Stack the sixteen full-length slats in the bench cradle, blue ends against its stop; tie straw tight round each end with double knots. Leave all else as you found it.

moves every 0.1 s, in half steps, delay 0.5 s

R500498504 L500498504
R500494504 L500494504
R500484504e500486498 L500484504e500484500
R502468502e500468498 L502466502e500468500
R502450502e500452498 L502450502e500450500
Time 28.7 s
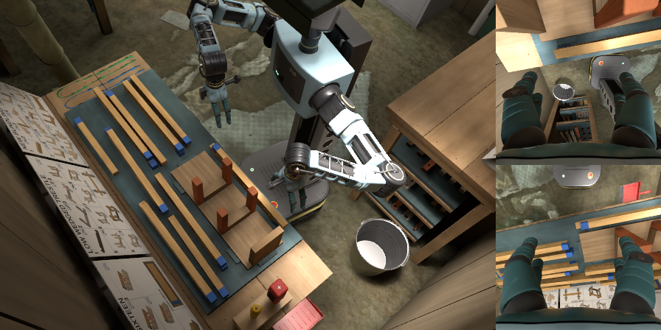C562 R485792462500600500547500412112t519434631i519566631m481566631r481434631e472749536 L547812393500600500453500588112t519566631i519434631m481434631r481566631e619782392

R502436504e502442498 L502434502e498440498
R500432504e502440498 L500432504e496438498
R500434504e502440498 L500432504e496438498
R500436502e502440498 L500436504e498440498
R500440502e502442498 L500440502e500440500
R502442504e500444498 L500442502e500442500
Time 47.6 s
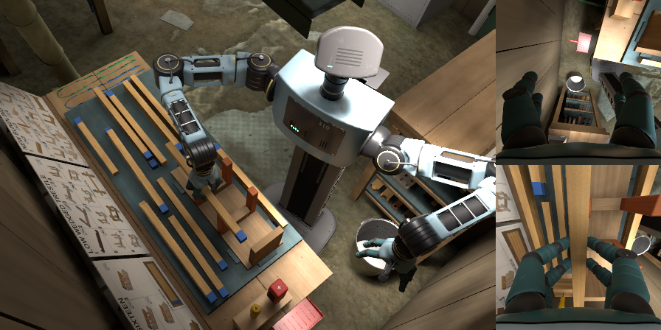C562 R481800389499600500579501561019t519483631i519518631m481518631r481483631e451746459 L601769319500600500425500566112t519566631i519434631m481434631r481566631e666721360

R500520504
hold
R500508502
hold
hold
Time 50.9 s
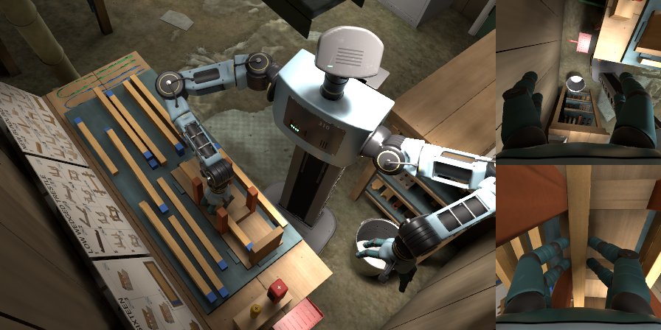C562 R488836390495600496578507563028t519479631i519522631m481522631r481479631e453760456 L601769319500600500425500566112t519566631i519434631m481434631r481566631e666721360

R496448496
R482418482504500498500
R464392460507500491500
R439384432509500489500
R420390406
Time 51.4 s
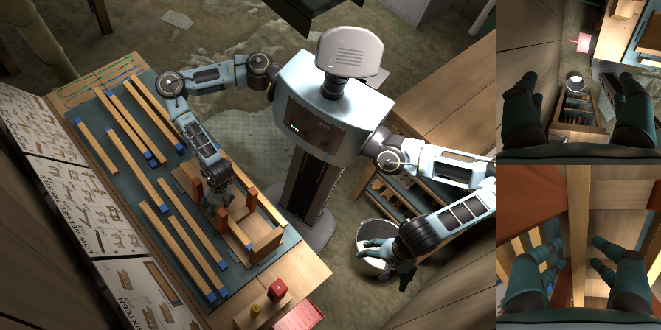C562 R488835390495600496578507563038t519473631i519527631m481527631r481473631e452759456 L601769319500600500425500566112t519566631i519434631m481434631r481566631e666721360

R406424389e517468426
R399472380
R397528382
R402574391
R421604414498502502500
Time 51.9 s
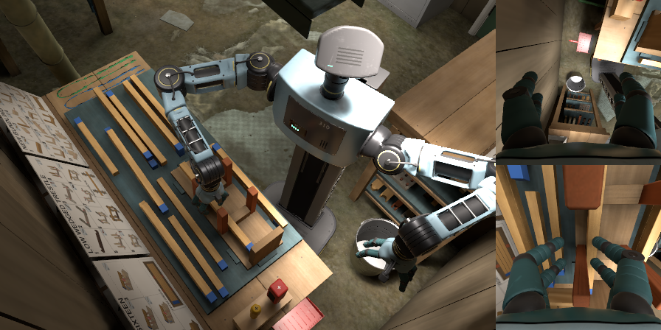C562 R481818383499600499578502563039t519473631i519527631m481527631r481473631e452754454 L601769320500600500425500566112t519566631i519434631m481434631r481566631e666721360

R444614439
R464604465
R482584486
R492556497
R498532502
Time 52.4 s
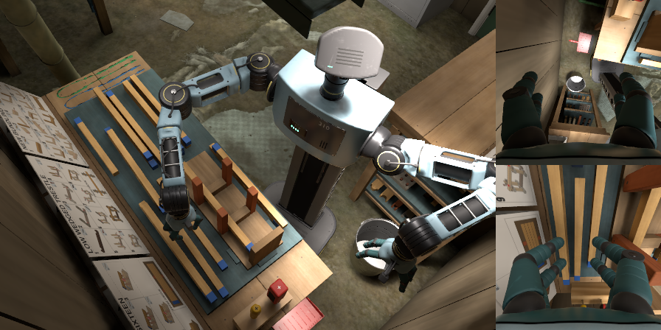C562 R462818359502600501578498563039t519473631i519527631m481527631r481473631e457753437 L601769319500600500425500566112t519566631i519434631m481434631r481566631e666721360

hold
hold
hold
hold
R498514504e505502491
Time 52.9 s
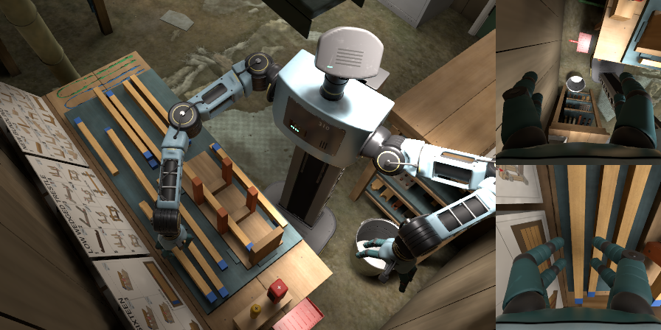C562 R456835353501600501578499562039t519473631i519527631m481527631r481473631e464762427 L601769319500600500425500566112t519566631i519434631m481434631r481566631e666721360

R500528502
R500538502
R500538502
R500530504
R500520504
R500510504
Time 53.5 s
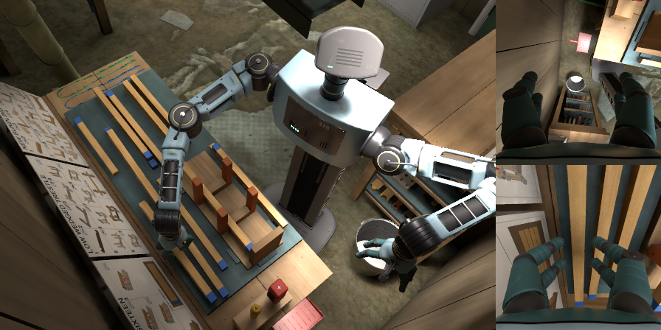C562 R456837353500600500578500562039t519473631i519527631m481527631r481473631e465763427 L601769319500600500425500566112t519566631i519434631m481434631r481566631e666721360

hold
hold
hold
Rt500504500i500495500m500495500r500505500
hold
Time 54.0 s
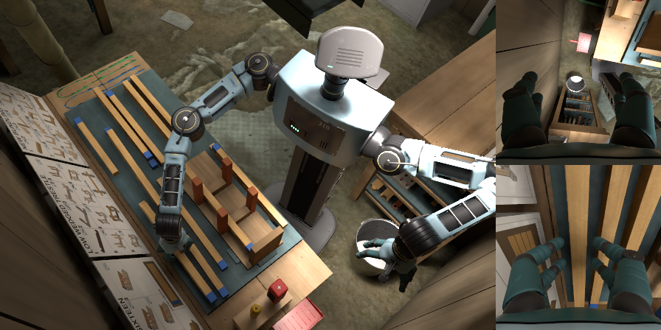C562 R456843353500600500578500562039t519473631i519527631m481527631r481473631e467766426 L601769319500600500425500566112t519566631i519434631m481434631r481566631e666721360

Rt500504500i500494500m500495500r500505500
Rt500504500i500494500m500495500r500505500
Rt500504500i500494500m500495500r500505500
Rt500504500i500494500m500495500r500505500
Rt500504500i500494500m500495500r500505500
Rt500504501i500500499m500499500r500500499
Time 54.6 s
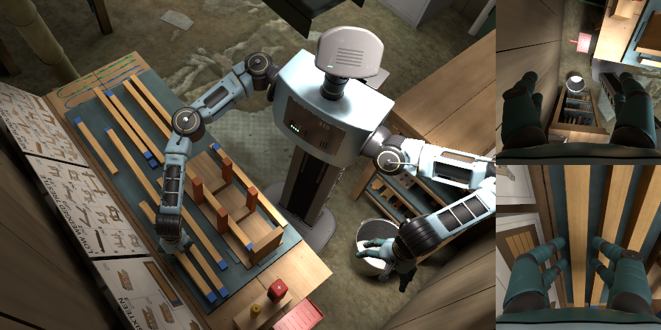C562 R456844353500600500578500562033t519475631i519524631m481524631r481476631e467766426 L601769319500600500425500566112t519566631i519434631m481434631r481566631e666721360

R500500502t500501500i500495499m500496499r500504499
Rt500505498i500489496m500489496r500510497
Rt500509496i500482493m500483493r500516494
Rt500510496i500482493m500483493r500517494
R500498504
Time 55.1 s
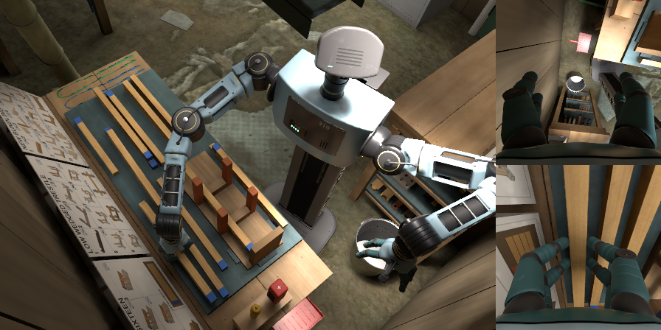C562 R456844353500600500578500562021t519481631i519518632m481518632r481481631e467766426 L601769319500600500425500566112t519566631i519434631m481434631r481566631e666721360

R500492504
R500480504
R500452502
R500422502
R498390502
R500370504e479436514
R500356504
R500354504
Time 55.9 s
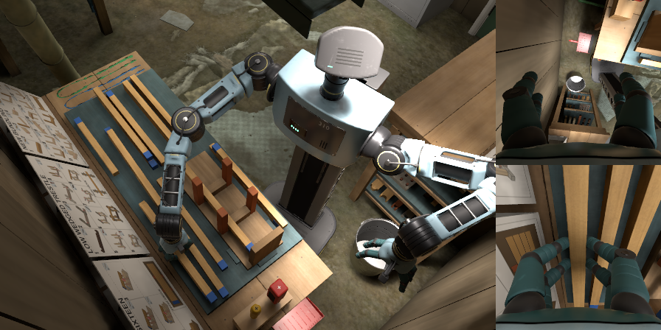C562 R456843353500600500578500562019t519482631i519517631m481517631r481482631e466766426 L601769319500600500425500566112t519566631i519434631m481434631r481566631e666721360

R500362504
R500380504
R500412504
R501444506
R507472509
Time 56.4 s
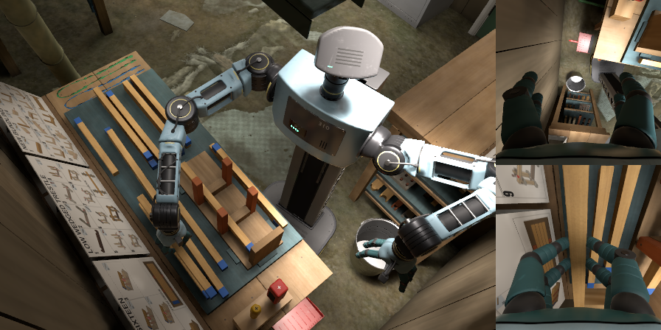C562 R456820353500600500578501562019t519482630i519517631m481517631r481482631e462753429 L601769319500600500425500566112t519566631i519434631m481434631r481566631e666721360

R516488520
R539496546e478492540
R562496574
R587498604
R603498622
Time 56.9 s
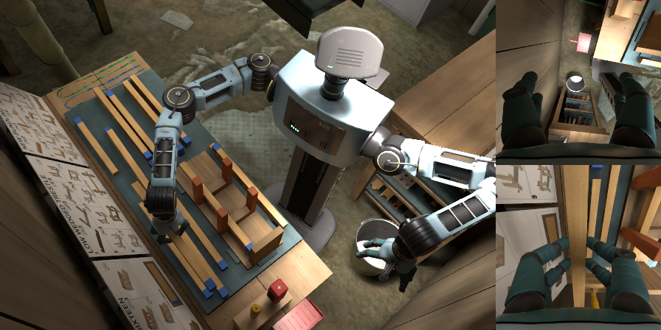C562 R456801353500600500578500562019t519482630i519517631m481517631r481482631e461747430 L601769319500600500425500566112t519566631i519434631m481434631r481566631e666721360

R614498635e469496594
R619498639
R619500639
R616500635
R603500622
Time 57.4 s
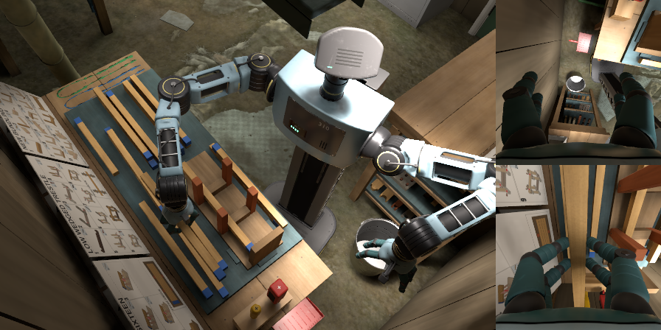C562 R466800365499600499578501562019t519482630i519517631m481517631r481482631e455746443 L601769319500600500425500566112t519566631i519434631m481434631r481566631e666721360

R587500602
R560500572
R535500543
R516506520
R507512509
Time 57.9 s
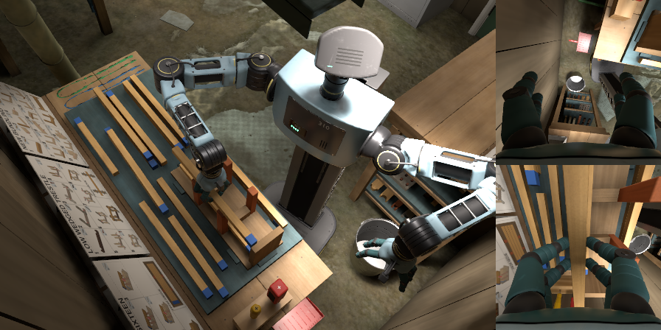C562 R487800388499600499578502562019t519482630i519517631m481517631r481482631e452746457 L601769319500600500425500566112t519566631i519434631m481434631r481566631e666721360

R505518506e502502496
R502520504e502502496
R500516504
R500508504
hold
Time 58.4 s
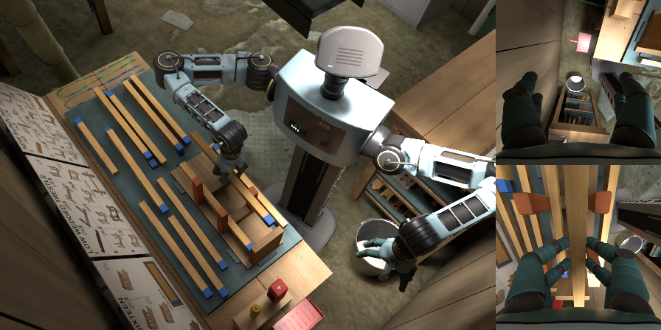C562 R499800402500600500578501562019t519482630i519517631m481517631r481482631e451746462 L601769319500600500425500566112t519566631i519434631m481434631r481566631e666721359

hold
hold
R504518504505500493500
R507540507509500489500
R507574507
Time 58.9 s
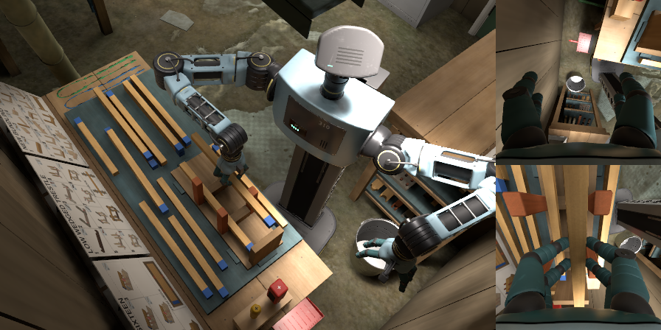C562 R499804402500600500578500562019t519482630i519517631m481517631r481482631e451747462 L601769319500600500425500566112t519566631i519434631m481434631r481566631e666721360

R505600506
R502616504502500498500
R500618504
R500602504e505538489
R502582504
R506556503
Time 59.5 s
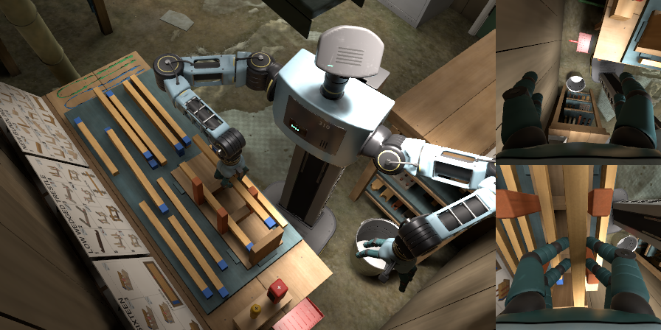C562 R500811403505600504578494562019t519482630i519517631m481517631r481482631e451752461 L601769319500600500425500566112t519566631i519434631m481434631r481566631e666721360

R510536503
R510520501
hold
R502504502
hold
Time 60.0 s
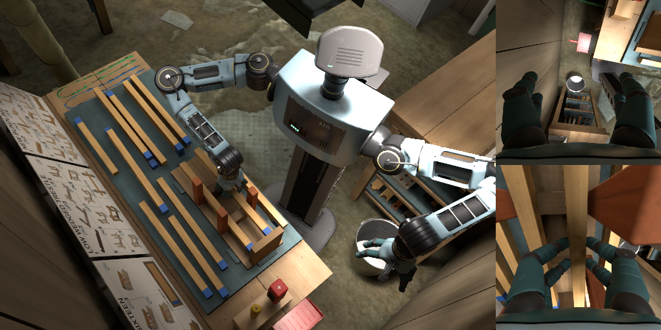C562 R501831403506600505578492562019t519482630i519517631m481517631r481482631e452759459 L601769319500600500425500566112t519566631i519434631m481434631r481566631e666721360

hold
hold
Rt500507498i500487496m500488496r500512496
Rt500502499i500496499m500496499r500504499
Rt500499500i500501500m500501500r500499500
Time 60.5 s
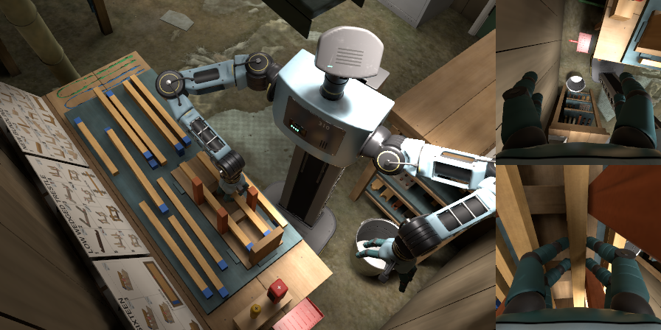C562 R502836403505600505578493562019t519482630i519517631m481517631r481482631e452761458 L601769319500600500425500566112t519566631i519434631m481434631r481566631e666721360

Rt500497500i500503500m500503500r500497500
Rt500495500i500505500m500505500r500495500
Rt500491500i500510499m500510500r500492500
Rt500494500i500508499m500508500
Rm500505500r500496500
Ri500502500
R500494502
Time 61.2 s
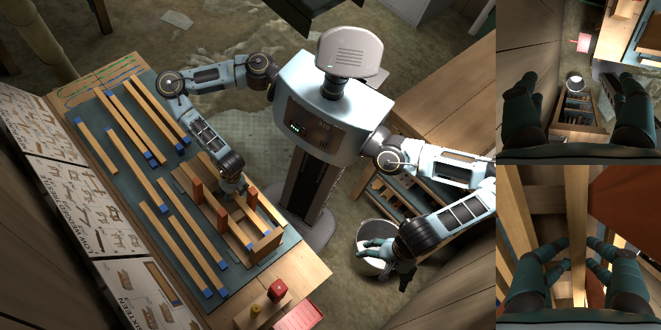C562 R502836403505600505578493562023t519480631i519519632m481519631r481480631e452761458 L601769319500600500425500566112t519566631i519434631m481434631r481566631e666721360

R500482502
R500454502498500500500
R500424504496500502500
R502394504495500507500
R497376506493500511500
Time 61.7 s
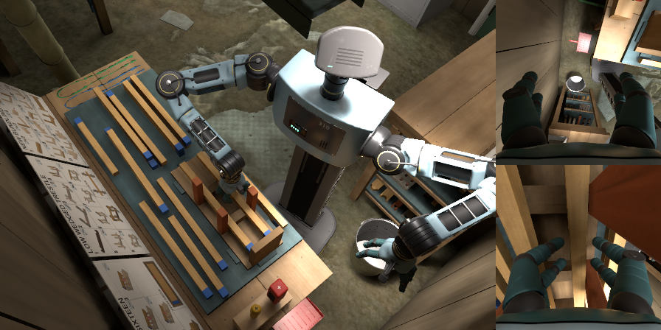C562 R502836403505600505578493562039t519473631i519527631m481527631r481473631e452761458 L601769319500600500425500566112t519566631i519434631m481434631r481566631e666721360

R479372510
R455380517497500506500e495444553 Le500500498
R416408529
R381438538500502500500
R352466547
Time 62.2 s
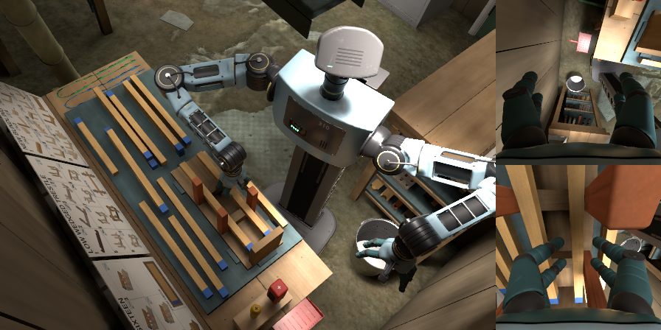C562 R502823403503600502578496562039t519473631i519528631m481527631r481473631e452757459 L601769319500600500425500566112t519566631i519434631m481434631r481566631e666721360

R337486553
R331500556
R329514556500502502500
R329538554
R327566554
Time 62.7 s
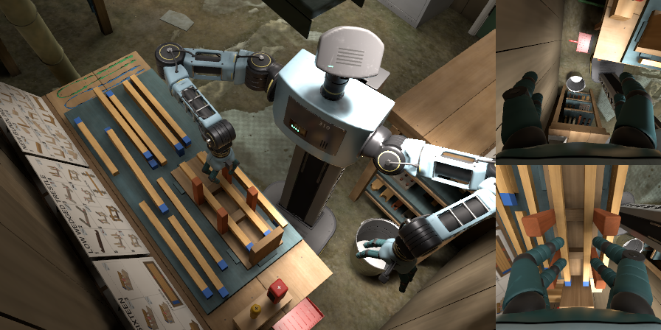C562 R485803408500600499579500562039t519473631i519528631m481527631r481473631e452748477 L601769319500600500425500566112t519566631i519434631m481434631r481566631e666721359

R327596556
R327616556502502504500
R333624555
R343622554500502504500e484514465
R370602546e486514461
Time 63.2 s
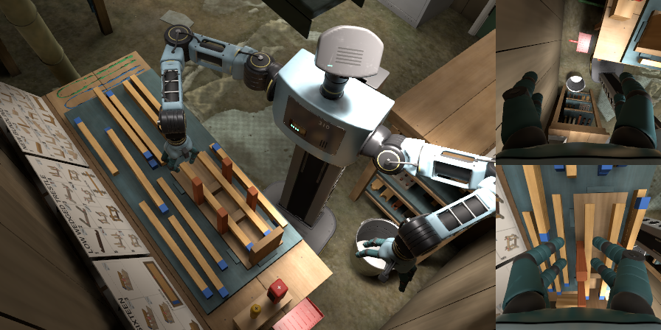C562 R455806417501600499579499561039t519473631i519528631m481527631r481473631e456749493 L601769320500600500425500566112t519566631i519434631m481434631r481566631e666721359

R401574536
R440544524
hold
hold
hold
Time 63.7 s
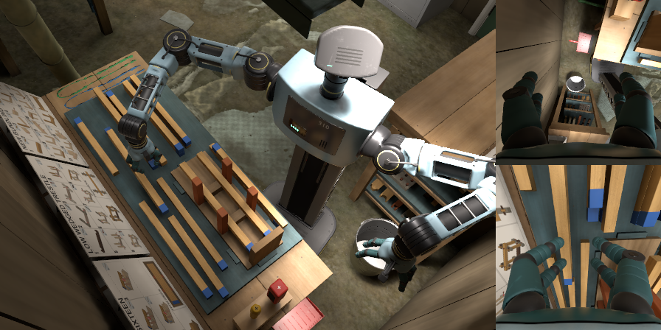C562 R422829426503600500580498560039t519473631i519527631m481527631r481473631e456752492 L600769319500600500425500566112t519566631i519434631m481434631r481566631e666721359

hold
hold
R502512500
R502524500
R502534500
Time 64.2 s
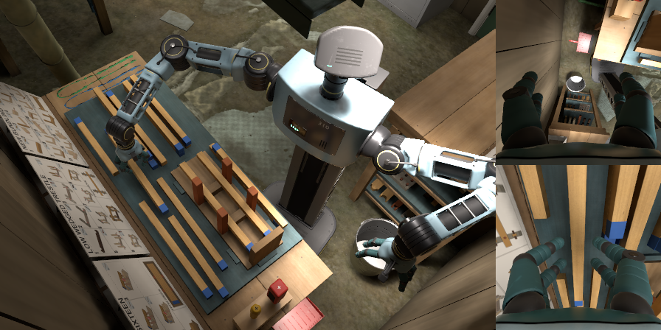C562 R412836430501600500580499560039t519473631i519527631m481527631r481473631e455754488 L600769320500600500425500566112t519566631i519434631m481434631r481566631e666721360

R500534502
R500528502
R502520502
hold
R502504502
hold
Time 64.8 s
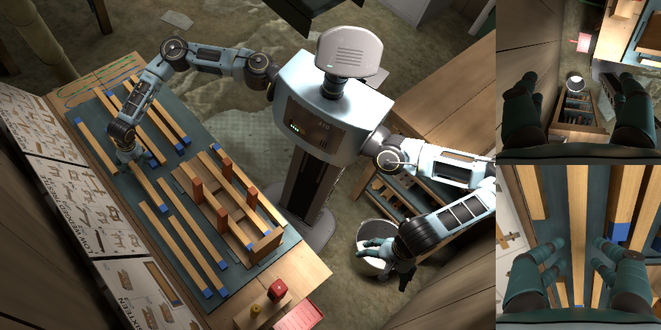C562 R412839430500600500580500560039t519473631i519527631m481527631r481473631e454755486 L600769320500600500425500566112t519566631i519434631m481434631r481566631e666721359

hold
hold
Rt500504501i500495500m500494500r500505500
hold
Rt500504500i500495500r500505500
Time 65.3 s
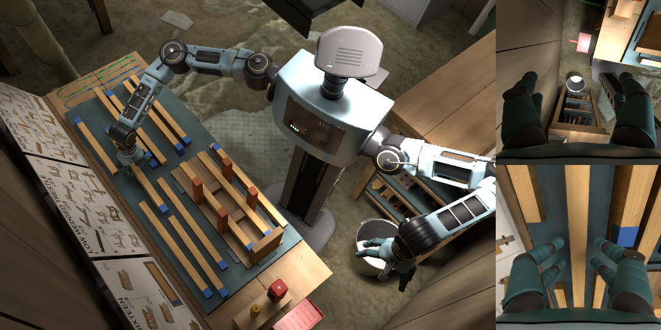C562 R412843430500600500580500560039t519473631i519527631m481527631r481473631e454756485 L600769320500600500425500566112t519566631i519434631m481434631r481566631e666721359

Rt500506500i500495500m500494500r500505500
Rt500506500i500495500m500494500r500505500
Rt500505500i500495500m500494500r500505500
Rt500506500i500495500m500494500r500505500
Rt500501500i500495500m500499500r500501500
Rt500505498i500495498m500493497r500506498
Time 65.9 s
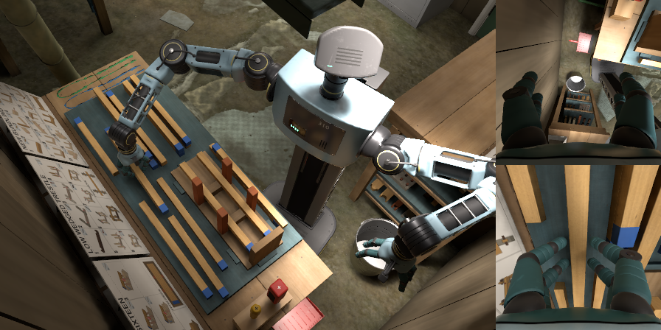C562 R412843430500600500580500560030t519477631i519523631m481522631r481478631e454756485 L600769320500600500425500566112t519566631i519434631m481434631r481566631e666721359

Rt500508496i500489495m500486494r500512495
Rt500512495i500484493m500481492r500518493
hold
R502494500
R502488500
R502470500
R502442502
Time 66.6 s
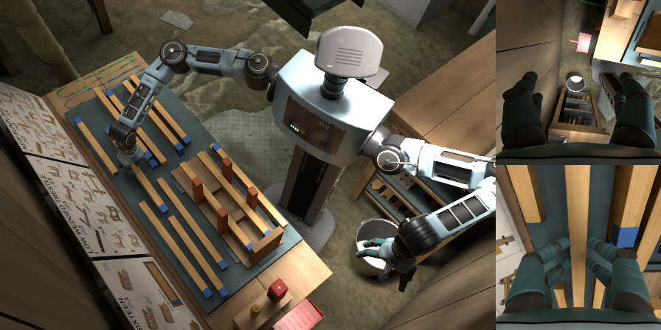C562 R412843430500600500580500560020t519482631i519518631m481518631r481482631e454756485 L600769320500600500425500566112t519566631i519434631m481434631r481566631e666721359

R502412502
R502384502
R502366502
R502358502
R502360502
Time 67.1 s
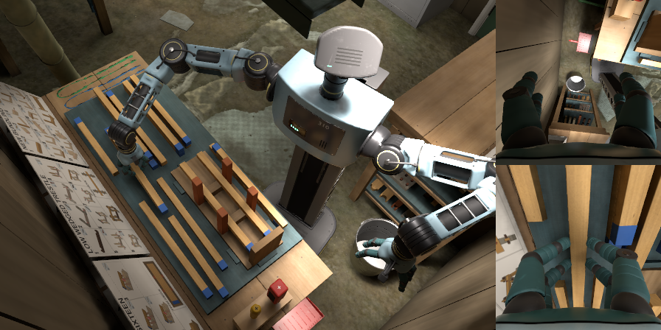C562 R412840430500600500580500560019t519483631i519518631m481517631r481482631e454755487 L600769319500600500425500566112t519566631i519434631m481434631r481566631e666721360

R502370500
R502392502
R502422502
R504452500
R508474497
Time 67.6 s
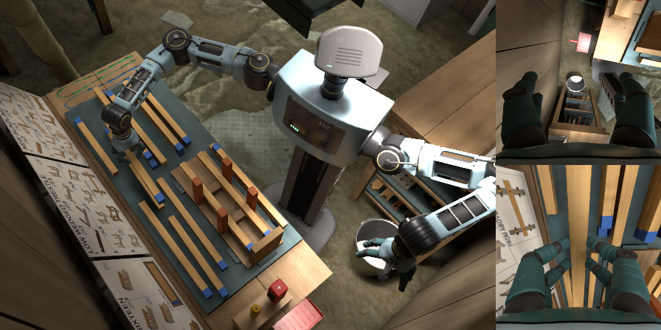C562 R412818430500600499580501560019t519483631i519518631m481517631r481482631e456751492 L600769320500600500425500566112t519566631i519434631m481434631r481566631e666721360

R527488489
R554494480
R589498467
R622498453
R645498445500498500500
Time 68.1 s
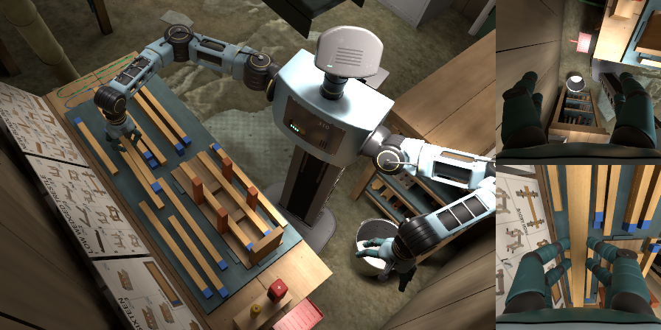C562 R412800430500600500580500560019t519483631i519518631m481517631r481482631e456748493 L600769320500600500425500566112t519566631i519434631m481434631r481566631e666721359

R659498439e495492486 Le500500498
R662498437
R664498437500498498500
R664498437
R664498437
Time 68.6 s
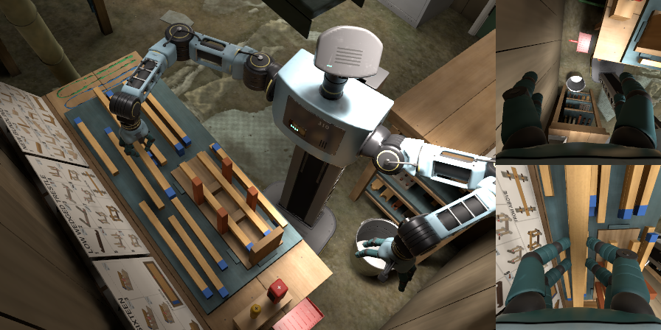C562 R426800424500600500580500560019t519483631i519518631m481517631r481482631e457748494 L600769320500600500425500566112t519566631i519434631m481434631r481566631e666721359

R664498437500498496500e478490404
R663500439e481486391
R649500444500496498500
R628498453
R595500466
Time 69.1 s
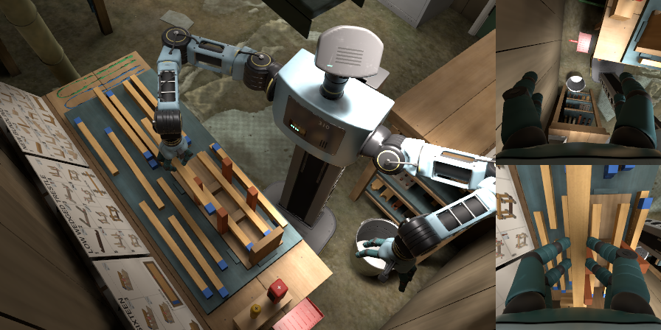C562 R458799411499600500579501561019t519483631i519518631m481517631r481482631e455747488 L600769319500600500425500566112t519566631i519434631m481434631r481566631e666721359

R560500482
R531502493
R512508499
R504514502
R500520502
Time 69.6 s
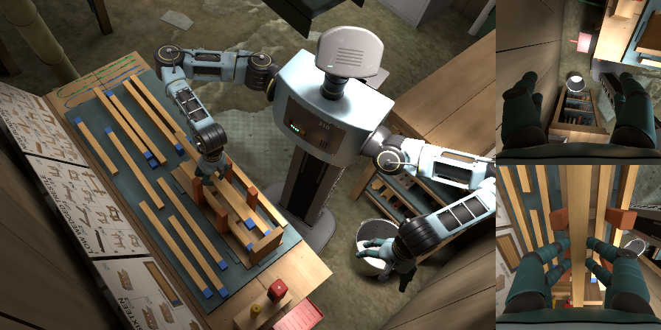C562 R487799399499600501578501562019t519483631i519518631m481517631r481482631e451745468 L601769319500600500425500566112t519566631i519434631m481434631r481566631e666721359

R500518502
R500512502
hold
hold
hold
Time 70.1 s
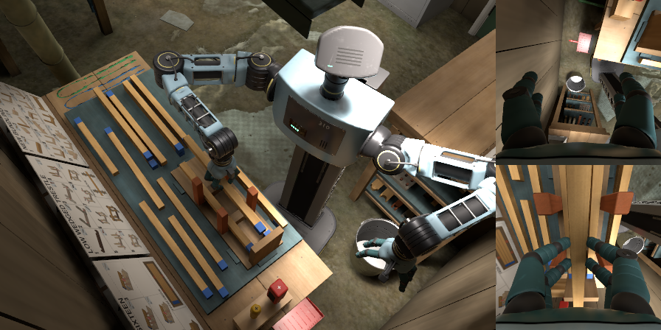C562 R492801397500600500578500562019t519483631i519518631m481517631r481482631e451746461 L601769319500600500425500566112t519566631i519434631m481434631r481566631e666721359

R498518500
R498540498t500510497i500484494
R498566498498498500500
R500584500
R500594502e501532494
R500594504500500500500
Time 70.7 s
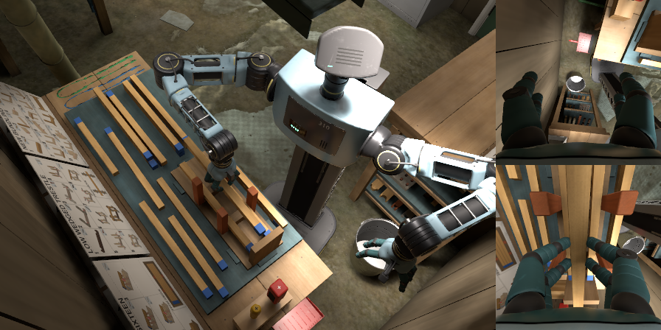C562 R492803397500600500578500562019t519483631i519518631m481517631r481482631e451746461 L601769319500600500425500566112t519566631i519434631m481434631r481566631e666721359

R500580504
R500566504
R502550502
R502538500
R502526498
